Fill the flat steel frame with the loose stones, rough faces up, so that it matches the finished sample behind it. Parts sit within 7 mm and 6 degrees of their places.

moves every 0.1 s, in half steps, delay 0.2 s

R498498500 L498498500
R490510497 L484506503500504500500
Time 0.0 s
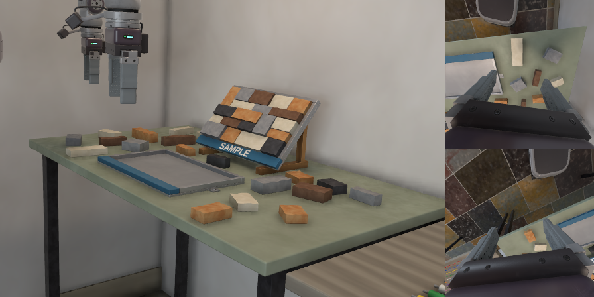C513 R452540509500600500462500592094e411427518 L399551673500600501462500593094e372433651

R477528490500498500471 L465518509500508500461
R463550483500494500500 L437534517500516500500
R448570476500490500500 L413546523500526500500
R438586471500486500500 L398556528500538500500
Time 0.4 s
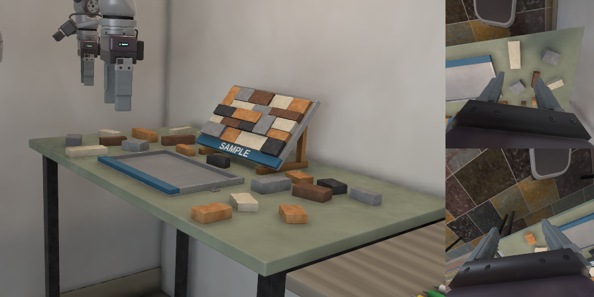C513 R449545508500600500461500592073e411428517 L394554674500600500467500594055e371434653

R433594467500482498500 L388560531500548500500
R429598465500482498500 L382564531502552500500
R429598465498482500500 L380566531502556500500
R433592469498484500500 L380564531502554502500
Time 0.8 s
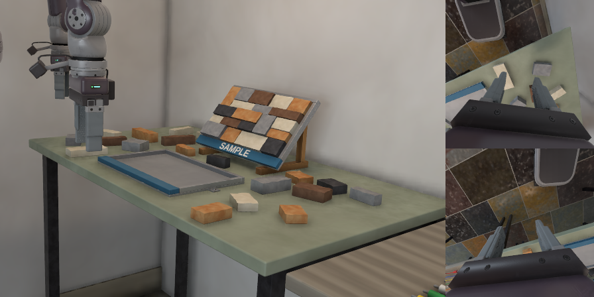C513 R436565501500600501450499587065e416438509 L371567680500600500498500600055e363440665

R442582472500488498500 L380564533500552502500
R454562477500490498500 L388558535500546500500
R469542484 L400548534502536500500
R481524491498498500500 L422536528502526502500
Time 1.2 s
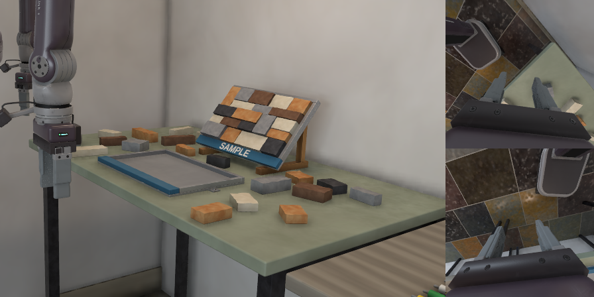C513 R421586494500600501440499580065e419459494 L343584687501600499541500591055e340457682

R492510497 L447524520502514504500
R498504498 L469514514502506502500
R500502498 L487504509502504502500
L494500506
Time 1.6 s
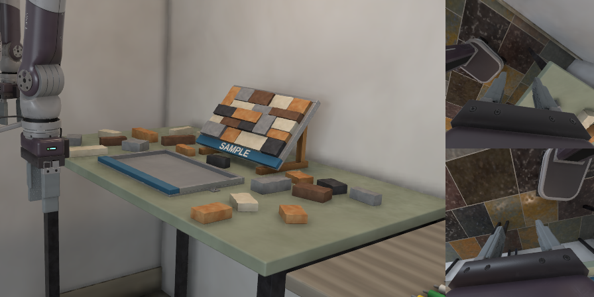C513 R418590492500600500439500580065e418463492 L330590691501600500553500585055e329464684

L498498502
hold
hold
hold
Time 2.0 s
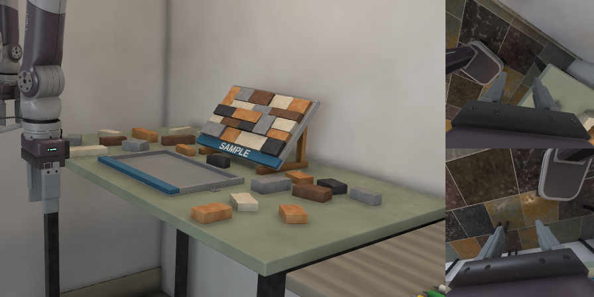C513 R419590492500600500439500580065e418463492 L330590692500600500554500584055e329464683

hold
B501500500
B506501500
B515501501
B525502502
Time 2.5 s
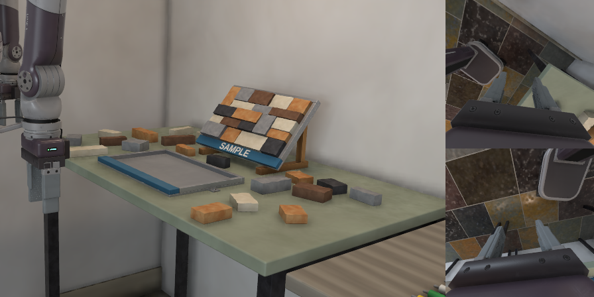C513 R419590492500600500439500580065e418463492 L330590692500600501554500584055e329464682

B535503502
B543504502
B550504503
B556505503
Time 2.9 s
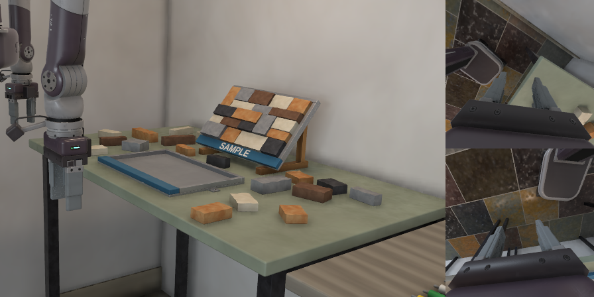C513 R430590498500600500439500579065e428463498 L340590697500600501553499585055e338464687

B560505503
B562505504
B564505504
B563506503
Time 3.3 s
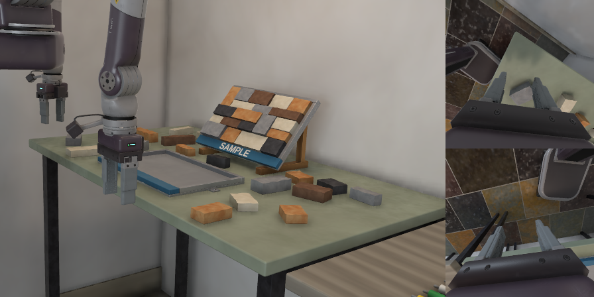C513 R454590511500600500438500579065e450463509 L362590709500600500552500585055e359464698

B560506503
B556505504
B551504503
B544503502
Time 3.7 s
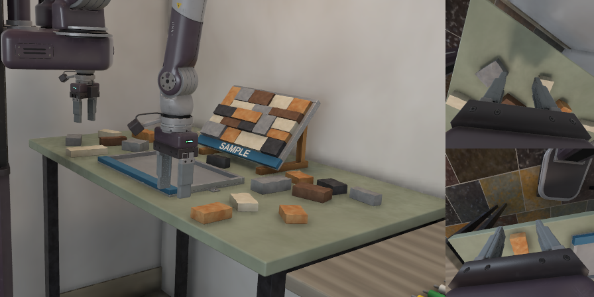C513 R480590526500600500437500578065e476463524 L385590723500600500551500586055e382464711

B536503502
B527502502
B517501501
B508501501
